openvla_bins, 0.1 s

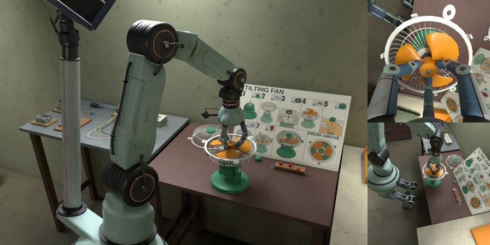R 168 75 1222, 5 89 45, 61 -38 69, 31, tips 0 -25 146, 21 11 145, -20 11 145. Base. Camera 797, -5 -89 -45

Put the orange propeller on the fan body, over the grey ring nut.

128 128 128 128 128 128 67 128 126 128 129 129 128 126 129 128 128 128 128
